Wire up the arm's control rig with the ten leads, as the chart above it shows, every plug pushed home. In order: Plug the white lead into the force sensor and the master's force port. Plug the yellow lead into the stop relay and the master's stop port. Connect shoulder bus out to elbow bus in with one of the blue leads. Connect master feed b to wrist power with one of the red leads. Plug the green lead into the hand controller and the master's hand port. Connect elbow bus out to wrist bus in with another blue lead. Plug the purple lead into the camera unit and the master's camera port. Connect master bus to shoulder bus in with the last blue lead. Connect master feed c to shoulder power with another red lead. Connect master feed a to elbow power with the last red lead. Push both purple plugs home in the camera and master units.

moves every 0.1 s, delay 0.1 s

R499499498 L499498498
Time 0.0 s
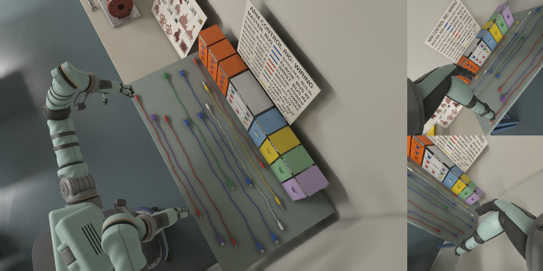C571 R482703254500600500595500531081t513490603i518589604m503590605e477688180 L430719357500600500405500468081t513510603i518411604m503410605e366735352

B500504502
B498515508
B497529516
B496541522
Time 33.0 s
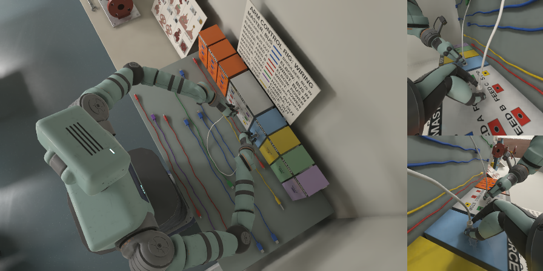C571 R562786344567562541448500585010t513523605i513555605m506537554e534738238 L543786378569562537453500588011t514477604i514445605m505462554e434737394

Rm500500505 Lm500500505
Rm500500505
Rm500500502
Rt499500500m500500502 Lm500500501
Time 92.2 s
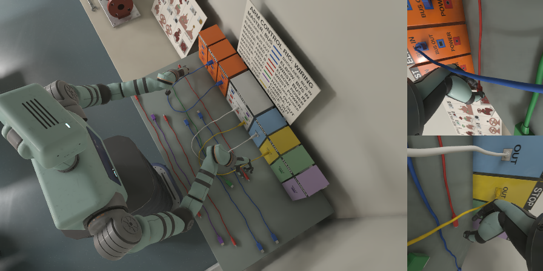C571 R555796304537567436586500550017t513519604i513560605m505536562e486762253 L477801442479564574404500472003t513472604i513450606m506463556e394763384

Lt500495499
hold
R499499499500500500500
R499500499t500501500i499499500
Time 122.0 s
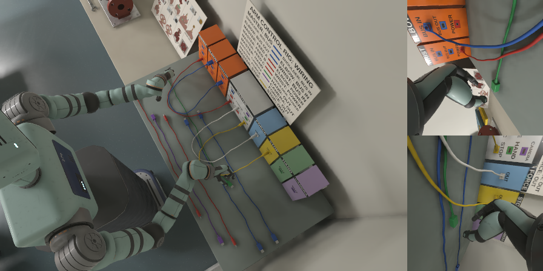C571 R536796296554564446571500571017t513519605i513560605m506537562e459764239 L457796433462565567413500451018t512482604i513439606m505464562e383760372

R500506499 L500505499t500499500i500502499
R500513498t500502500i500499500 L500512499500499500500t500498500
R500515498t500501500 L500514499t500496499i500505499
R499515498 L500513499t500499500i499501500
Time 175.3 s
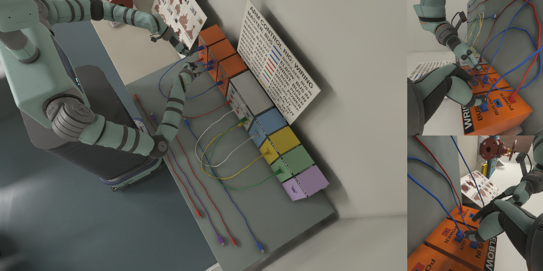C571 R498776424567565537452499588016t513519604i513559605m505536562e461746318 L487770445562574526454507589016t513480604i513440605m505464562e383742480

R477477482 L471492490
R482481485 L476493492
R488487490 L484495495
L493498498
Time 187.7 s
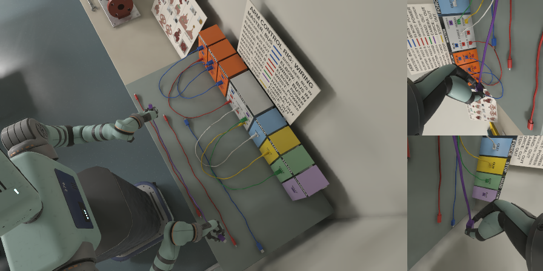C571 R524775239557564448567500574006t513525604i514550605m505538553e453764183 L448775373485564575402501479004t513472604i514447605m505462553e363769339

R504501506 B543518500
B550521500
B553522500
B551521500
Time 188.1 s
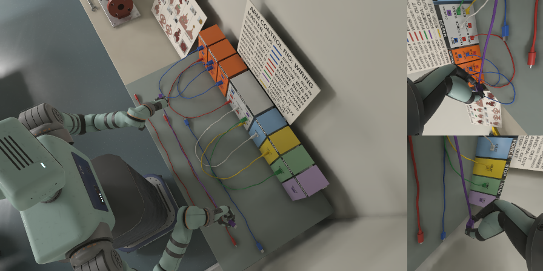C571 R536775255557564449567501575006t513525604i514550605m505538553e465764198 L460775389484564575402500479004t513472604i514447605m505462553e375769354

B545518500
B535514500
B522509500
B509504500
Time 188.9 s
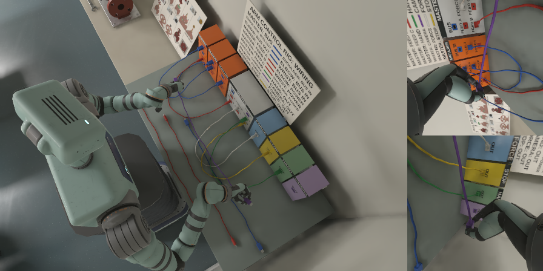C571 R550775273557564449567500574006t513525604i514550605m505538553e479764216 L474775406485564575402501479004t513472604i514447605m505462553e390769372

hold
hold
Rt502511497
hold
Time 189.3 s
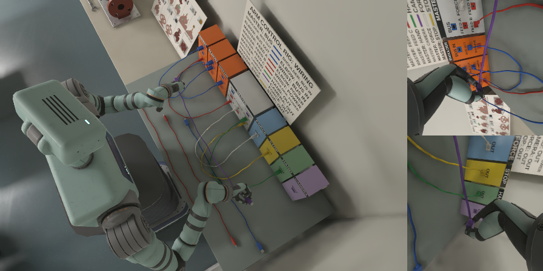C571 R552776274557564448567501574006t513525604i514550605m505538553e480764216 L475776407484564575402500479004t513472604i514447605m505462553e390769372

hold
Lt502489497
hold
hold
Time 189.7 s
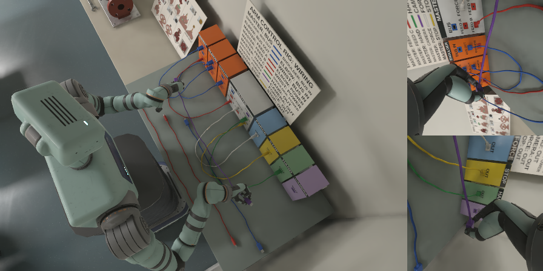C571 R551775274557564449567500574006t514525604i514550605m505538553e479764216 L475775407484564575402500479004t513472604i514447605m505462553e390769372

R502497498500497502500 L504497494500503500500
R506495494499494504500 L510496486500507500500
R510494490498490507500 L517494478500511499500
R514494488497487510500 L522493472500514499500
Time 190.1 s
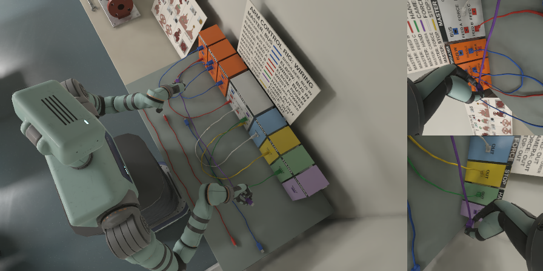C571 R553775272557566451562504579006t514525604i514550605m505538553e483761211 L478775403490564576401500486004t513472605i514447605m505462553e392769373

R516493487497485511500 L525492468499516500500
R516492487497485511500 L526492468499517500500e516497509
R516491487497485511500 L526492469500517499500
R516491488497484511500 L526493470499518499500
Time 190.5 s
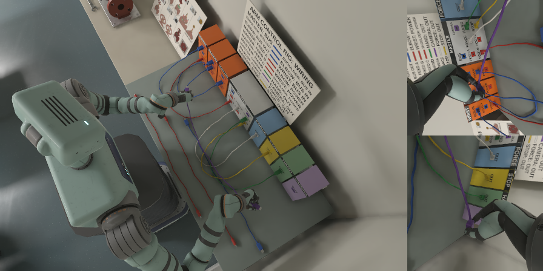C571 R560773268556572459544516588006t514525604i514550605m505538553e490753204 L489772391506565576400501507004t513472605i514447605m505462553e397769374

R516494491499484509500 L527494473499518499500
R516497494500484506500 L528496476499517499500
R517500499501483502500 L529497479499517499500
R517503503503482498500 L529498481499517500500
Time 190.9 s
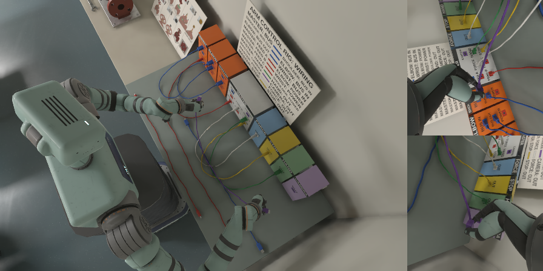C571 R567771264555578471519523596006t514526604i514550605m505538553e498741197 L502770379526565572405502532004t513472605i514447605m505462553e405766378

R517505505504482497500 L529499482499517500500
R517505505504481497500 L530499482499518499500
R517506505504481496500e506501507 L530499482499518499500
R518506506504482496500e507505511 L530498482499517499500
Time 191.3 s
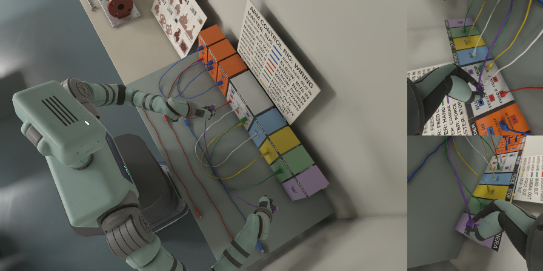C571 R577774267563577494489517598006t514526604i514550605m505538553e501738198 L518770369545565561419502558004t513472605i513447605m505462553e418760386

R516507508505483496500e507507515 L530499483499517499500
R514509511507483495500 L530500486499518500500
R513512512509485495500 L529501489499517500500
R512514514511486495500 L528502491498516499500
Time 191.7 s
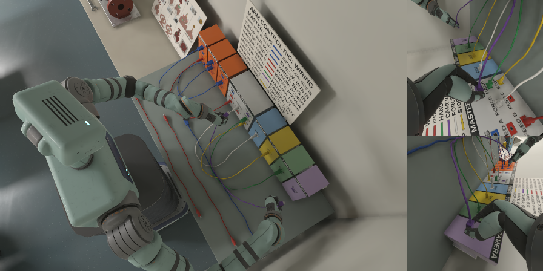C571 R584778271566574515467511594006t514526604i514550605m505538553e504741204 L531771362558565549434502575004t513472605i514447605m505462553e427753390

R511512514509488495500 L525503496499513499500
R511511513506492496500 L521504501499509499500
R510509510504496498500 L515504504499505500500
R508506507 L509503505
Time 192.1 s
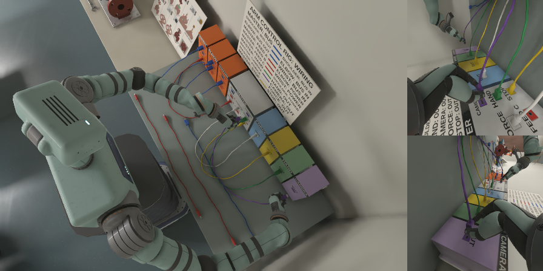C571 R590784277565566536451500587006t514526604i514550605m505538553e507746215 L543773359567565537449504586004t513472605i513447605m505462553e437744394

R504502504 L504501504
hold
hold
L498498500
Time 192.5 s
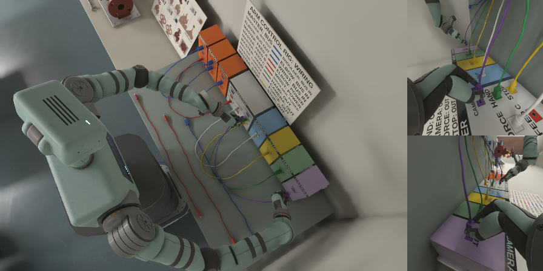C571 R592786279565565538450499587006t514526604i514550605m505538553e509746220 L546774361567565536450504587004t513472605i514447605m505462553e439742394

R499498500
hold
L498499501
hold
hold
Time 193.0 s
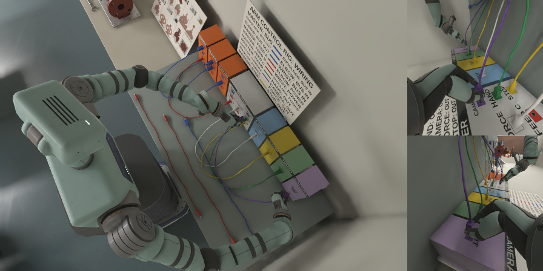C571 R592786279565566538451499587006t514526604i514550605m505538553e509746220 L546774361567565536450504587004t513472605i514447605m505462553e439742394

hold
Rt499511497
hold
R501498502500499499500 L500498501501501500500
R503498503500497499500 L503498503502501500500
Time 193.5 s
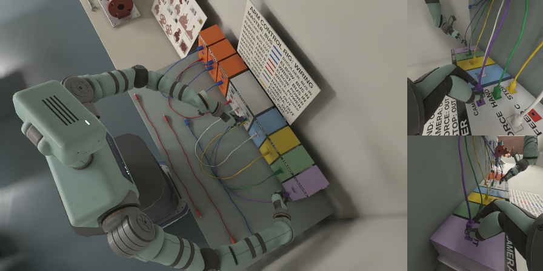C571 R592786279565566538451499587006t513526604i513550605m505538553e509746220 L546774361567565536450504587004t513472605i513447605m505462553e439742394

R505498504499497499500 L505498505502501501500
R506498505499497499500 L506498505502502501500
R505498505t502511497 L504499504
R503498503500499499500 L503498503
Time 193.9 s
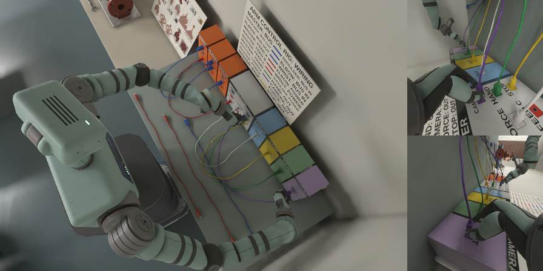C571 R595786281565565540447500585006t512526604i513550605m505538553e512744224 L548774362567565536452500588004t513472605i513447605m505462553e441739395

R502497502 L502498502
R502497502 L501498502t500490497i501511497
L501498502
hold
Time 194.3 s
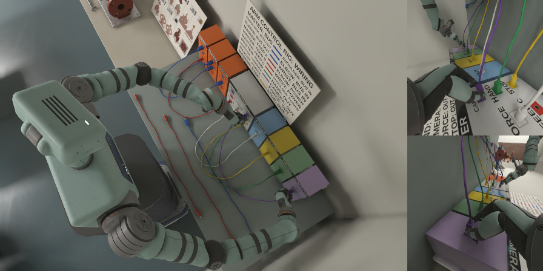C571 R596786282565564541446501584006t513526604i514550605m505538553e514743226 L550774363567565536452500588004t514472605i513447605m505462553e443738395

hold
R502499503 L502499503501500501500
R503499503499499500500t502519493i503482493 L503499504501501501500t500481493i503519493m500500501
R504499503499498500500t502529486i505472485m500500501 L503500504501502501500t502471486i506529485
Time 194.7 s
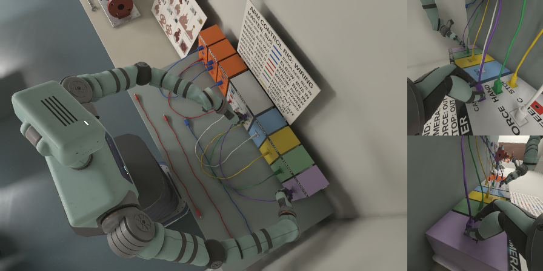C571 R597786282565564541446501584006t514526604i514550605m505538553e514743227 L550774363567565536453499588004t514472605i513447605m505462553e443737395

R505499505t502532484i505469482 L504500506502501501500t502468483i506531482
R505499505499499499500i504468481m500500499 L506500507502501501500t502468483i507532482
R506499505499498499500m500500499 L506501506502502501500
R507499506i506468482 L506501507m500500499
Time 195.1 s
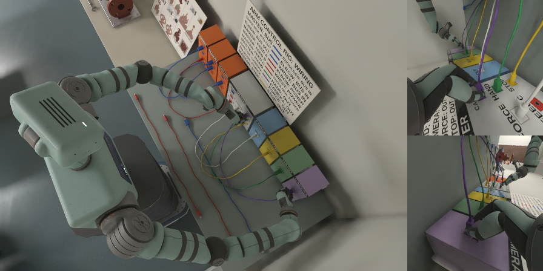C571 R598786282564565542444502583004t515528604i514550605m505538554e516742229 L551774364567565536455497589003t515471604i513448605m505462553e445735395

R507499507500499499500 L507501508501501500500
R506500506 L507501506
R504500505 L505501504
R504500504 L504501506
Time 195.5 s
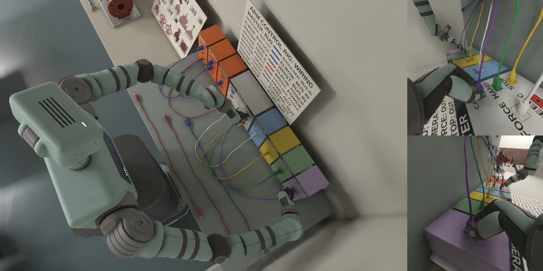C571 R599786283564564543442503582004t516528604i513550605m505538553e518740232 L552774365567565536457495590003t515471604i513448605m505462553e446733395

R505500503 L503501507
R505500504
R504500505 L504501505t500469484
hold
L504500505500499500500
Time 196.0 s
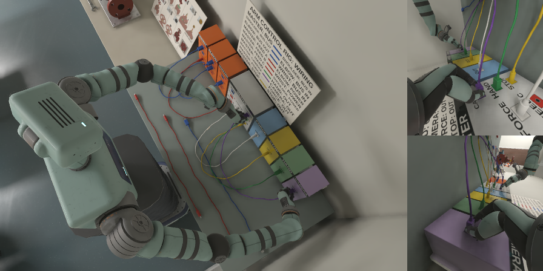C571 R599786283564564543442503582003t516528603i513550605m505538553e518740232 L552774365567565536457495590002t515470604i513448605m505462552e447733395

R501499503502503502500 L501500502498497499500
R498499501504505503500 L499500500496495498500
R497498501503503502500 L498499499496496498500
R497498501502501501500
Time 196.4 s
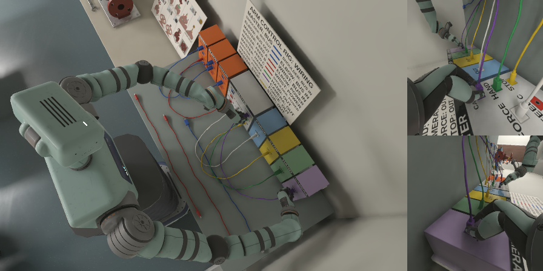C571 R598786283563565542445499584004t515528604i513550605m505538553e516742230 L551774365567565536453498588003t514471604i513448605m505462552e445735395

R497498501 L498498500
hold
hold
Rt500517494i503482493 Lt500483493i503518493
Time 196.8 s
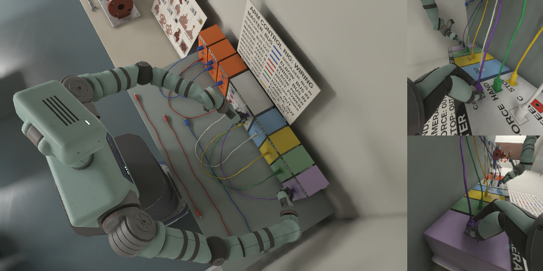C571 R598786283563565543446497584004t514527604i513550605m505538553e516742229 L551774364567565536452500588003t513471604i513448605m505463552e444737395

Rt501500500i500499500 Lt500499500i500501500
Rt500499500i500501500 Lt500501500i500499500
Rt500499500i500501500 Lt500501500i500498500
Rt500499499i500502499 Lt500501500i500498500
Rt500499499i500503499 Lt500502500i500498500
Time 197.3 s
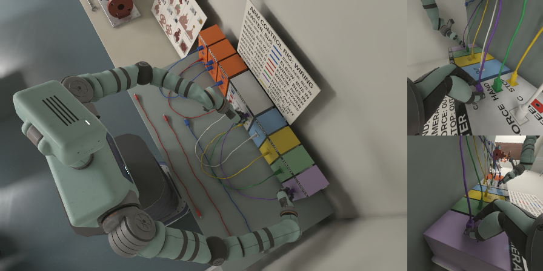C571 R598786283563565543446497584008t514524604i513552606m505538553e515743229 L551774364567565536452500588007t513473605i513445605m505463552e444737395

Rt500494500i500508500m500499503 Lt500509500i500494500m500501504
Rt500494500i500507500 Li500495500m500500505
Rt500496501m500499507 Lt500505500i500498500m500500506
Rt500499501m500499506 Lm500500505
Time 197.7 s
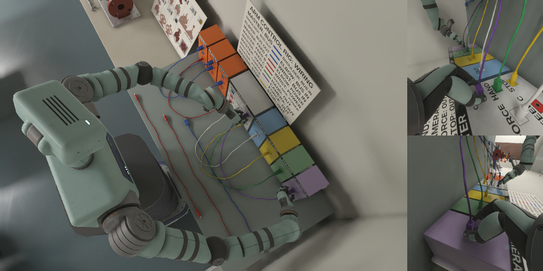C571 R598786283563565543446497584017t513518604i513559605m505537556e515743229 L551774364567565536452500588017t513481605i513440605m505463557e444737395

R493495497m500500505 L493497497i500501500m500500502
R484489491m500500503 L485492492m500500502
R474482485 L475488487m500500502
R465476480 L466488482m500500503
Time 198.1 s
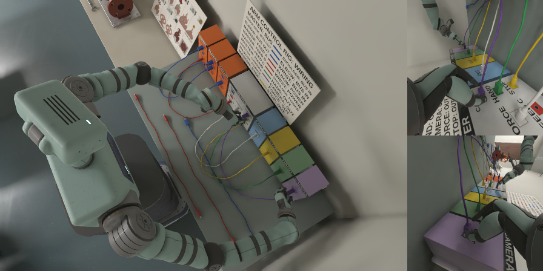C571 R594784280563565542446498584017t513519605i513560605m505536561e512744224 L547773362567565536452500588016t513481605i513441605m505463560e442738395

R461472478 L460489481m500500502
R462469477 L458489482
R468471478e479488462 L462490486
R476476482 L470492490
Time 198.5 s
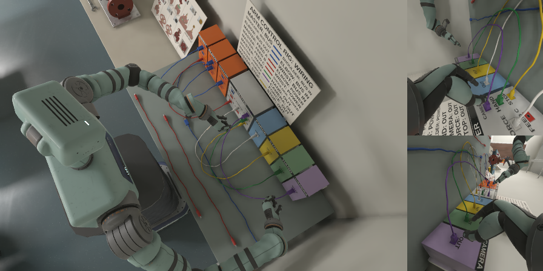C571 R576770269564564542447498584016t513519605i513560605m505536562e498743200 L528768353567565536452500588016t513481605i513441605m505463562e429746398

R485484488 L480494494
R493492495
hold
hold
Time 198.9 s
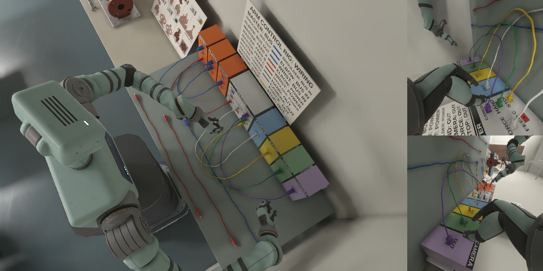C571 R573767265563565543446497584016t513519605i513560605m505536562e495741195 L524766351567565536452500588016t513481605i513441605m505463562e426747398

L498498500
hold
hold
R498497501
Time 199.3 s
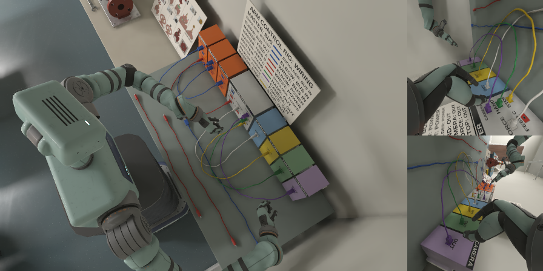C571 R573767266563565543446497584016t513519605i513560605m505536562e495741195 L523766351567565536452500588016t513481605i513441605m505463562e426747398

R498497501 L499499501
hold
hold
hold
B496499500
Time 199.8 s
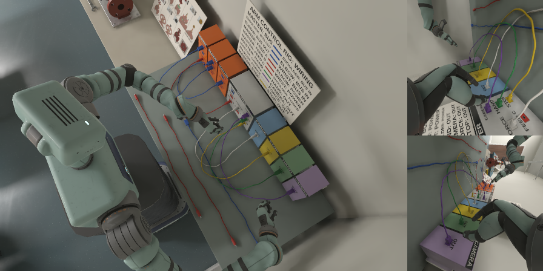C571 R573766266563565543446497584016t513519605i513560605m505536562e495741195 L524766351567565536452500588016t513481605i513441605m505463562e426747398

B484496500
B469491500
B459488500
B455488500
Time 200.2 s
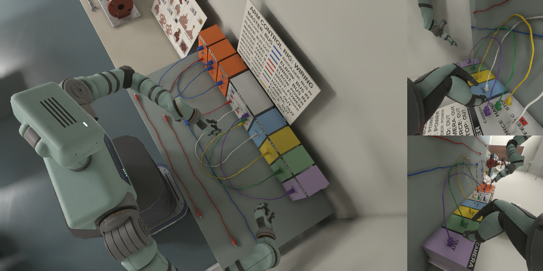C571 R567767260563565542446497584016t513519605i513560605m505536562e486741185 L518767346566566536452501588016t513481605i513441605m505463562e417747390

B460489500
B473492500
B489497500
hold
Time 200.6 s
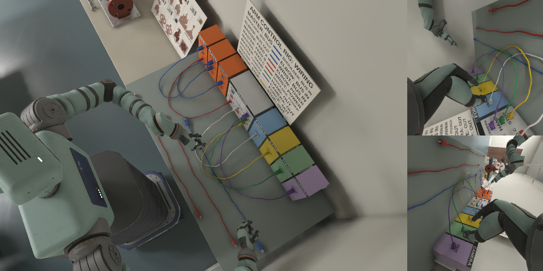C571 R553765246564564543446497584016t513519605i513560605m505536562e478741178 L504765332567564537452500588016t513481605i513441605m505463562e409747381

hold
hold
hold
hold
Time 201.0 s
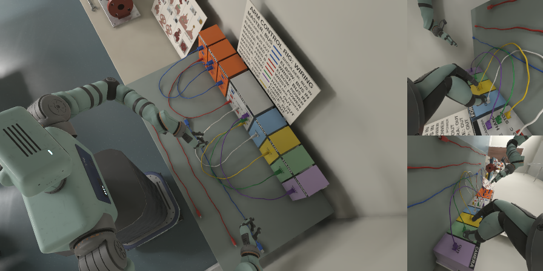C571 R556767250563565543446497584016t513519605i513560605m505536562e478741178 L507767336566566536452500588016t513481605i513441605m505463562e408747381

hold
hold
hold
hold
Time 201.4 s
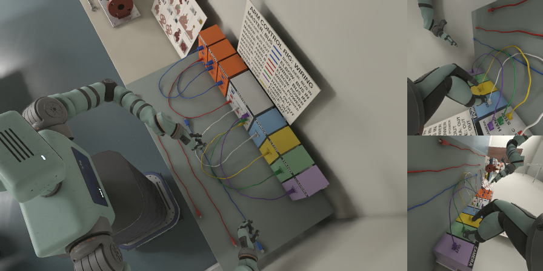C571 R554766248563564543446497584016t513519605i513560605m505536562e478741178 L506766334567565536452500588016t513481605i513441605m505463562e408747381

R500500498499504500500 L497500504500496502500
R500501495498509501500 L493501507500491504500
R501503493497513502500 L491503510500487505500
R503505493497516502500 L491505514499484506500
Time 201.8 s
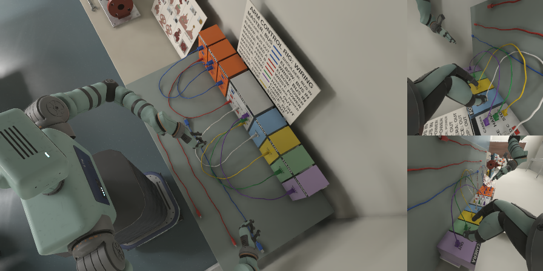C571 R556767247565566538452498587016t513519605i513560605m505536562e477741177 L505767336562567540447499584016t513481605i513441605m505463562e408748380

R504506494497517502500 L492506516499483507500
R504507494496518502500 L492507516500483508500
R505506494496518502500 L492506516500483508500
R504506493497517502500 L491506516500483508500i500499500
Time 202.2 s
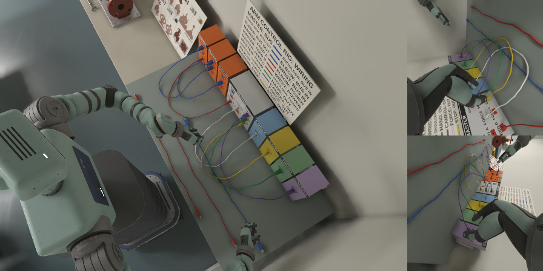C571 R558771243570570517475502597016t513519605i513560605m505536562e475740174 L501771343543573552428493569016t513481605i513441605m505463562e407752376

R504506493497517502500 L491506516499483508500
R504505493496518502500 L491506516499482508500
R505506493496518502500 L492506516500482507500
R505506493497518501500 L492507516501483507500t500501500
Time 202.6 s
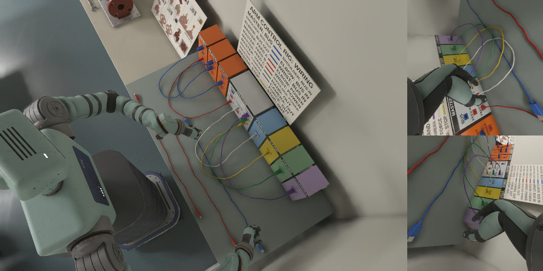C571 R561774239569572494502506600016t513519605i513560605m505536562e474741175 L497774350519578559414484548016t513481605i513440606m505463562e409755371

R504506494498518500500 L492507514502483504500
R504506495498518499500 L493508513503483501500
R503507495499518498500 L493508512504483498500
R502508496500518497500 L493509510506483496500
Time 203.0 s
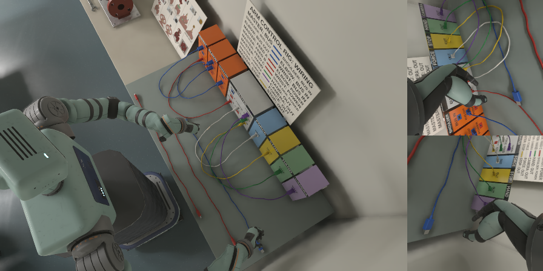C571 R564778236563572472531510594016t513519605i513560605m505536562e472750183 L493778357496577563405478521017t512481605i513440606m505463562e409759364

R502509496499518496500 L494509509507483495500
R503509496499518496500e490524529 L494508510506483495500
R503509496500518496500 L494509510506483495500
R503509496500518495500 L494509511507483495500
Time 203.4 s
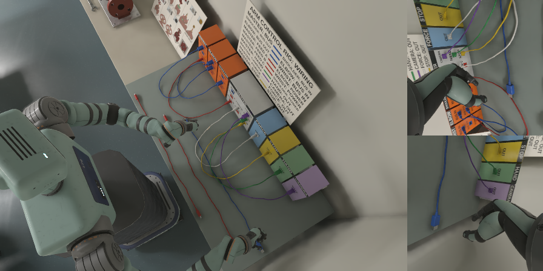C571 R565782233558570457553508584016t513519605i513560605m505536562e469758191 L490782361485573567402483497017t512481605i513440606m505463562e408761359

R503509496499518495500 L495509510507483495500
R503510496499518496500t499499499i499501500 L495510509506483495500
R502514498500516497500 L495514508506485495500
R501519499500515497500i500501500 L496519506506486495500e505500490
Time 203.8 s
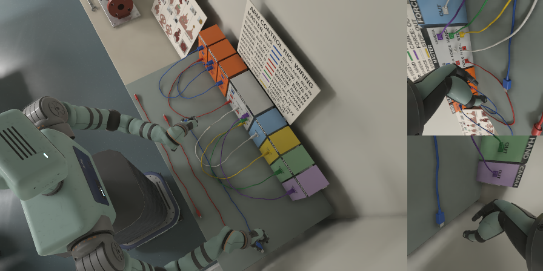C571 R567787231548566443574503567017t513519605i513560605m505536562e466764204 L488787366472568568405492470017t512481605i513440606m505463562e409764353

R500519500499512497500 L498519503504488496500e507499491
R499516501499508498500 L499516501503492497500
R498509501500504499500 L499509499502496499500
L499502500
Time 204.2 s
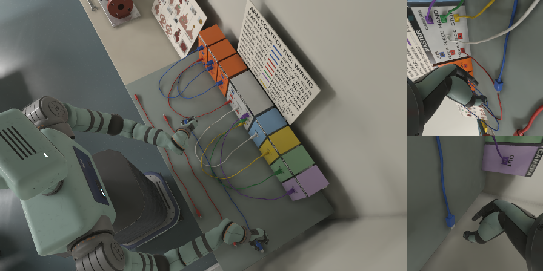C571 R567795230540564435585501552018t513518604i513561605m505536562e465767213 L487795367464564567412500453017t512481605i513440606m505463562e412764349

R499499500
hold
R499499500t500501500i500499500 L499500500
R499504500500501500500t500503500i500497500 L499505500
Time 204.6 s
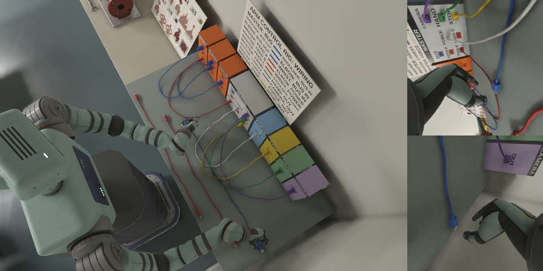C571 R567796230539564434586500551018t513518604i513561605m505536562e465767213 L487796367463564567412500452017t512481605i513440606m505463562e412764348

R498511499t500501500i500499500 L498511500t500498500i500502500
R498514499t500502500i500499500 L498515500
R498514500t500506499i500494499m500500499 L498515500t500499500i500501500
R498512500t500500501i500499500m500500501 L499512500
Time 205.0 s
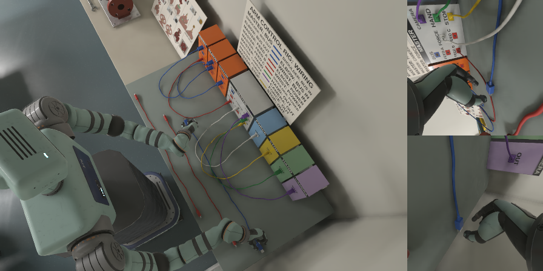C571 R567802230539564434586500551015t513520604i513559605m505536562e465767214 L487802367463564567412500452015t513480605i513441606m505463562e412764348

R498509500t500504500i500496500m500501500 L499509500
R499506500t500498501i500502501m500501501 L499506500
R499504501 L499504500
L499502500
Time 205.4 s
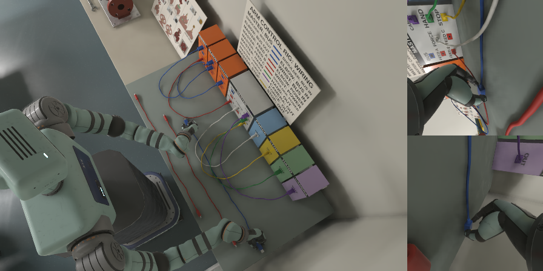C571 R567806230539564434586500551011t513522604i513556605m505537562e465767214 L487806367463564567412500452015t513480605i513441606m505463562e413764347

hold
Rt500499500
Rt500506500i500494500 Lt500494500i500506500
hold
Ri500494500 Li500506500
